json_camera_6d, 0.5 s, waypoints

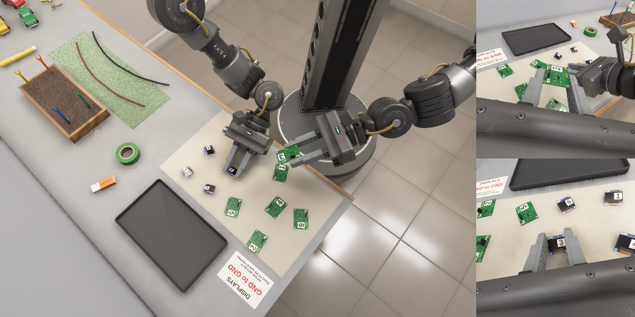R -13 31 790, -44 88 17, -84 -47 28, 26. L 122 -9 680, -89 36 28, -16 -82 55, 34. Camera 1556, -4 -45 -89
{"right": {"position": [-0.013, 0.031, 0.790], "rotation": [-0.322, 0.018, -0.946, -0.838, -0.470, 0.276], "gripper": 0.026}, "left": {"position": [0.122, -0.009, 0.680], "rotation": [-0.428, -0.439, -0.790, -0.165, -0.821, 0.546], "gripper": 0.034}}

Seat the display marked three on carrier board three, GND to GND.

{"right": {"position": [0.002, 0.004, 0.733], "rotation": [-0.309, 0.062, -0.949, -0.894, -0.359, 0.268], "gripper": 0.000}, "left": {"position": [0.122, -0.009, 0.680], "rotation": [-0.428, -0.439, -0.790, -0.165, -0.821, 0.546], "gripper": 0.000}}
